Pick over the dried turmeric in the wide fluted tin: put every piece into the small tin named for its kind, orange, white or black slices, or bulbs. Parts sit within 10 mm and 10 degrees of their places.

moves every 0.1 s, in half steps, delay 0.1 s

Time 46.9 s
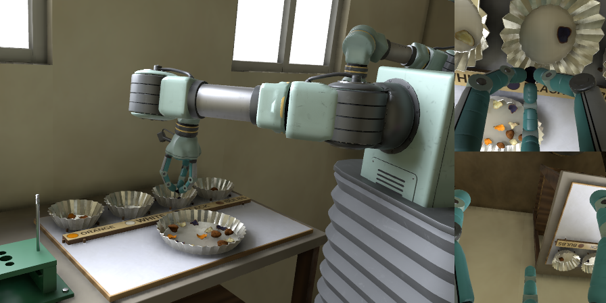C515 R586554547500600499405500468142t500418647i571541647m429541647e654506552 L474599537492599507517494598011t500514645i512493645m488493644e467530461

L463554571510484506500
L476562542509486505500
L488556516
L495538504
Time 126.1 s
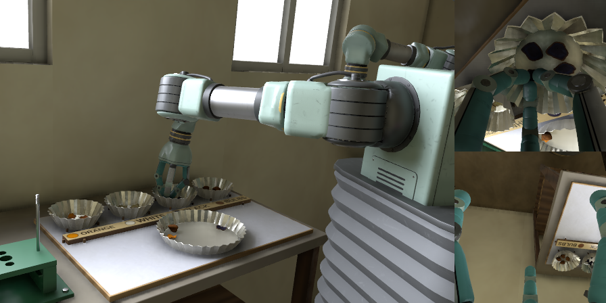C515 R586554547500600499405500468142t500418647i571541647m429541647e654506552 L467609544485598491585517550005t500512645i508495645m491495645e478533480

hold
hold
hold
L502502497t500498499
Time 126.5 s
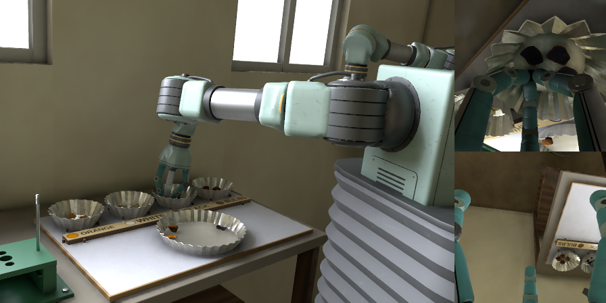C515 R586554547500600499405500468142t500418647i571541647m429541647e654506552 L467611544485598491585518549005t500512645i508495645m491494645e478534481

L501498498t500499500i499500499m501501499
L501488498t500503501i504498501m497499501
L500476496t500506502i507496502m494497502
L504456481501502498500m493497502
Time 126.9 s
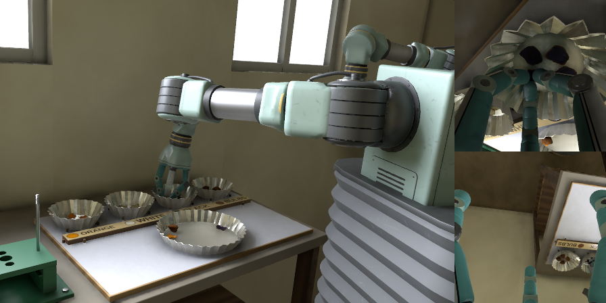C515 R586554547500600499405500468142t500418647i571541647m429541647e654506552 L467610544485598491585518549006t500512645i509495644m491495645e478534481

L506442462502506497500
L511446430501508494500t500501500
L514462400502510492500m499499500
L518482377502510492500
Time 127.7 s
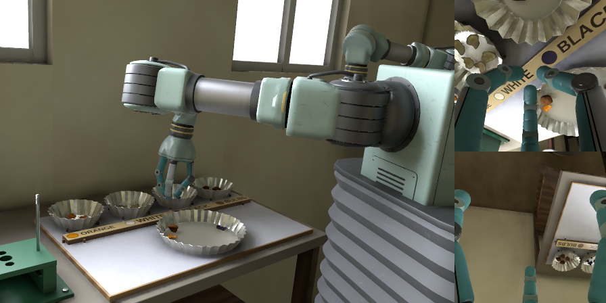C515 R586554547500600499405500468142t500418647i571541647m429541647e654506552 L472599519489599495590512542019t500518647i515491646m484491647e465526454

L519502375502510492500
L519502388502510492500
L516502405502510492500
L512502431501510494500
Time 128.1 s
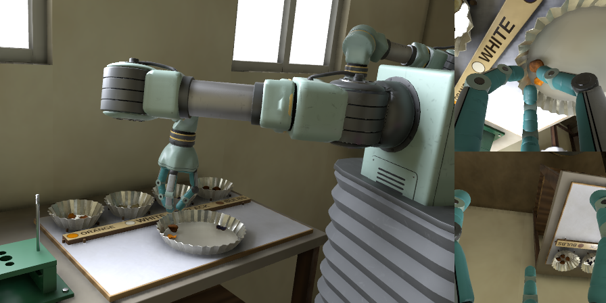C515 R586554547500600499405500468142t500418647i571541647m429541647e654506552 L476599498493600497593508537019t500518647i515491646m484491647e461526433

L506502453503510495500
L503502474
hold
hold
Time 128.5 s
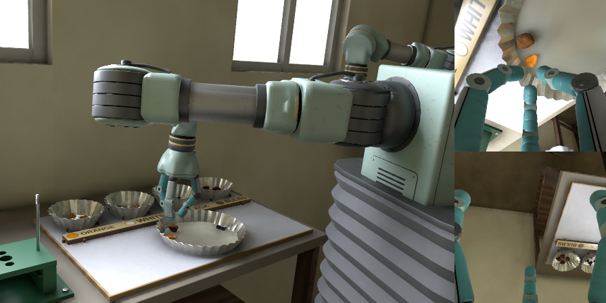C515 R586554547500600499405500468142t500418647i571541647m429541647e654506552 L477599489495600499595505532019t500518647i515491646m484491647e461527422

hold
L498524496t500502500i502499500m499499500
L498544496
L498562496
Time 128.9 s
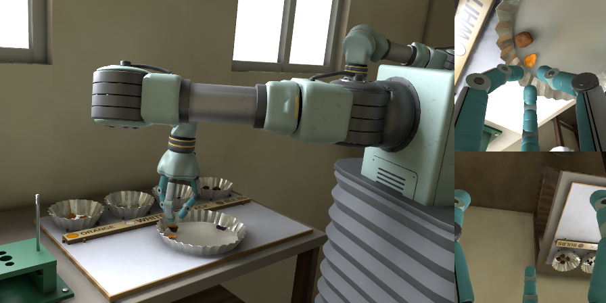C515 R586554547500600499405500468142t500418647i571541647m429541647e654506552 L478600488496600499595505531021t500518647i516491646m484491647e461527422

L499566497
L499554497
L499538497
L499520497
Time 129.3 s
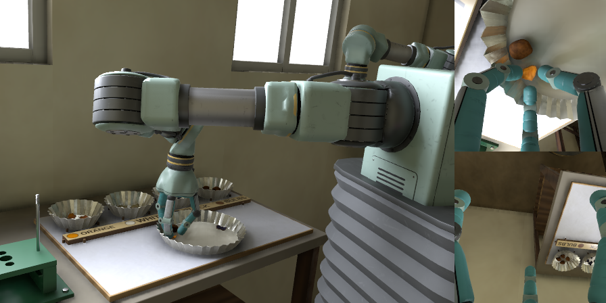C515 R586554547500600499405500468142t500418647i571541647m429541647e654506552 L477610488496600498595505531023t500520647i517490646m483490647e461530424

hold
hold
hold
Lt500495500i496502500m504502500
hold
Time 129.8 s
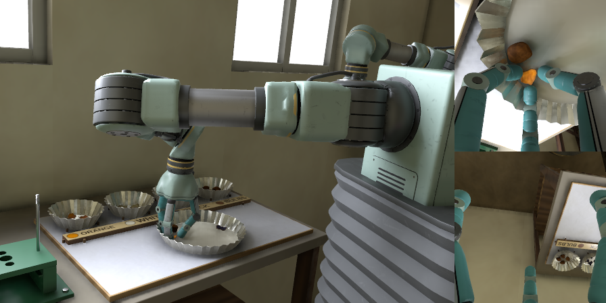C515 R586554547500600499405500468142t500418647i571541647m429541647e654506552 L478611488496600499595504531021t500518646i516491646m484491646e461530424

Li496502500
Lt500499500i499500500m501500500
Lt500498499i496502498m504502498
Lt500496497i493504496m507504496
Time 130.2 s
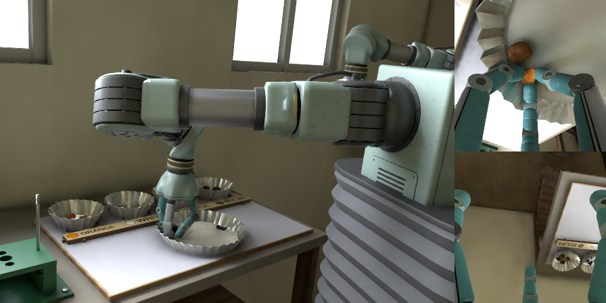C515 R586554547500600499405500468142t500418647i571541647m429541647e654506552 L478611488496600499595504531015t500515646i514492647m486492647e461530424

L499496497t500496498
L499484497t500496499
L488464500499498497500i494503498m505503498
L472440505500492496500t500497499
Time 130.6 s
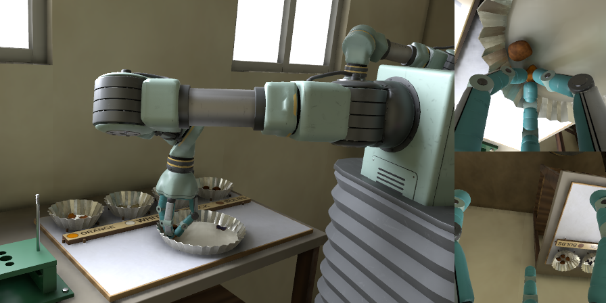C515 R586554547500600499405500468142t500418647i571541647m429541647e654506552 L478610488496600499595505531008t500512645i510494645m490495644e461530424

L441436510500486493500
L408448516501482491500
L380472520499482490500
L363488525499482490500
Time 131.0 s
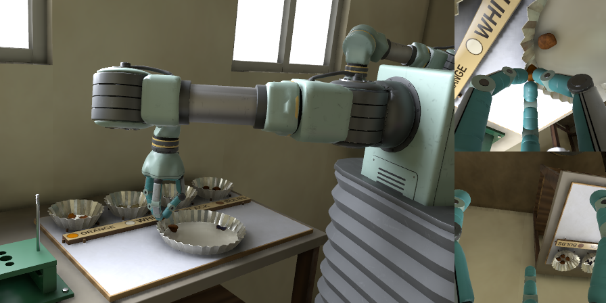C515 R586554547500600499405500468142t500418647i571541647m429541647e654506552 L467600490500600498592501539007t500512645i510494645m490495645e461528422

L360498525498482492500
L359500527500482493500
L366506524500482493500
L377512521500484493500
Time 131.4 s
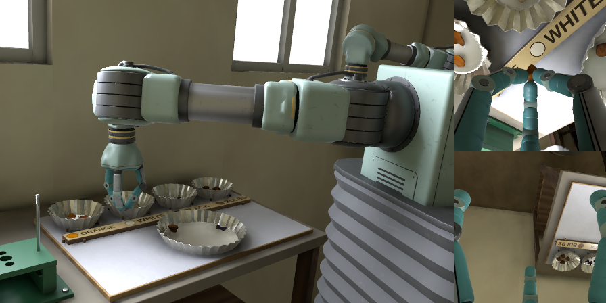C515 R586554547500600499405500468142t500418647i571541647m429541647e654506552 L444599495506600497588496548007t500512645i510494645m490495645e461527428

L390522517499486495500
L413540514499486495500
L437556510499484495500
L464560502
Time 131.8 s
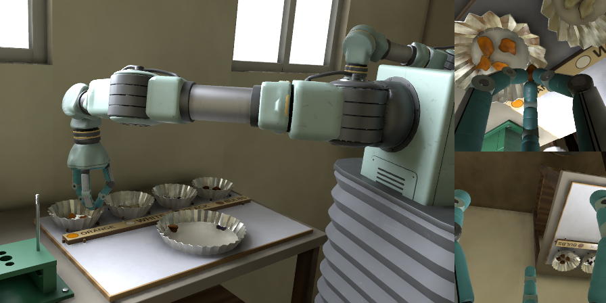C515 R586554547500600499405500468142t500418647i571541647m429541647e655506552 L427603499511599497583492556007t500512645i510494645m490495645e462530443

L482550499500492500500
L493532496
hold
Lt500497499i497502498m504502498
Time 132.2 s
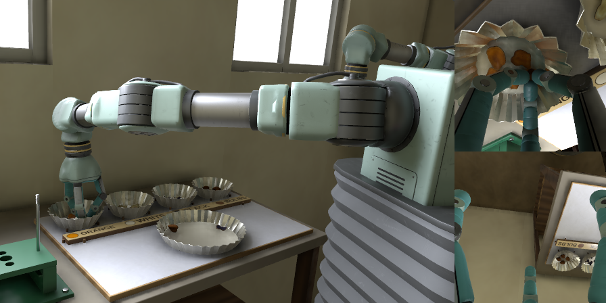C515 R586554547500600499405500468142t500418647i571541647m429541647e655506552 L424610499512599497580492559003t500511645i507495644m492496644e464535451

L499504497500500500500
Lm502501499
hold
hold
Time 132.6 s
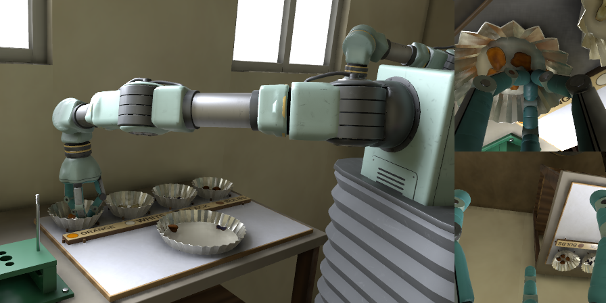C515 R586554547500600499405500468142t500418647i571541647m429541647e655506552 L423611499512599497580492559001t500510645i507496643m493497643e464536451

Lt500499500i499501500m501500500
Lt500499500i500501500m500499500
L498502496t500503501i503499502m497498502
L497496498t500506501i506496502m493496502
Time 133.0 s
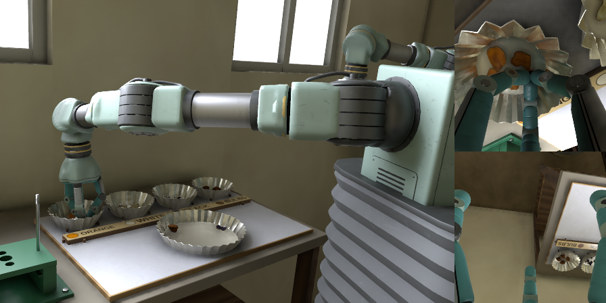C515 R586554547500600499405500468142t500418647i571541647m429541647e655506552 L423611499512599497580492559001t500509645i507496644m493496644e464536451

L497484498t500508502i507496503m492495503
L507468500500494500500
L526448499499482502500i503498501
L553442501498470503500e485454443
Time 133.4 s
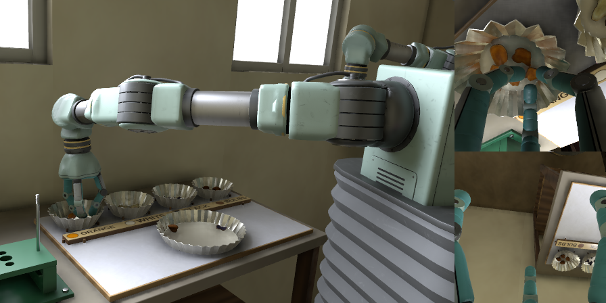C515 R586554547500600499405500468142t500418647i571541647m429541647e654506552 L424606499512599497578492562018t500517647i514492647m485492646e464533449

L584452503498462503500
L611472504498460503500
L626488506498460503500
L634496508499460502500
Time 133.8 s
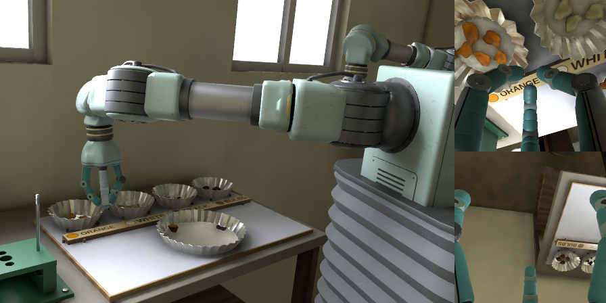C515 R586554547500600499405500468142t500418647i571541647m429541647e655506552 L440599500509600499563495578019t500518647i515491647m485491647e461527437

L637500508499458502500
L638502509499458502500
L637502508499458502500
L637502508499458502500
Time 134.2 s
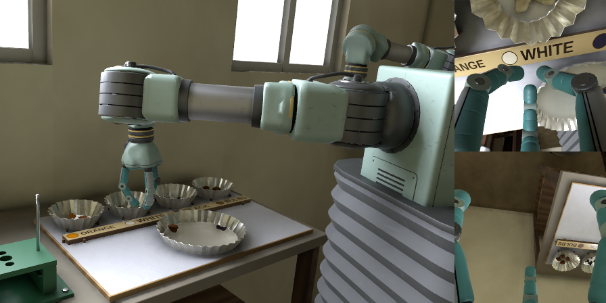C515 R586554547500600499405500468142t500418647i571541647m429541647e654506552 L460599502507600500546497589019t500518647i515491647m485491647e461528433

L637502508499458502500
L637502508499458502500
L634502508499458502500
L626502506500458500500
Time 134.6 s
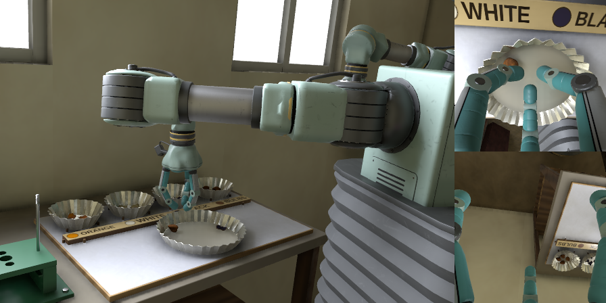C515 R586554547500600499405500468142t500418647i571541647m429541647e654506552 L486599504505600501520498598019t500518647i515491647m485491647e461530437

L610502506502458501500e507506555
L589502503502458501500
L563502502502458501500
L541502501500464500500
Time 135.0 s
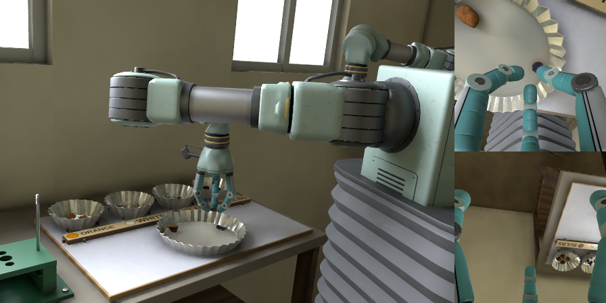C515 R586554547500600499405500468142t500418647i571541647m429541647e654506552 L502599505504600503499497600019t500518647i515491647m485491647e462530443

L521502500500476500500
hold
L499502497
hold
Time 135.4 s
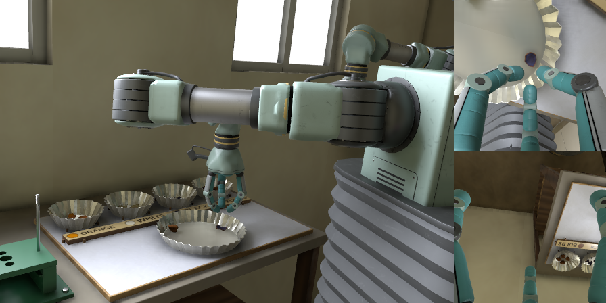C515 R586554547500600499405500468142t500418647i571541647m429541647e654506552 L506599506503600503486498599019t500518647i515491647m485491647e463531447

hold
hold
L499522497t500502500i502499500m498499500
L501542498t500503500i503498500m497498500
L501562498
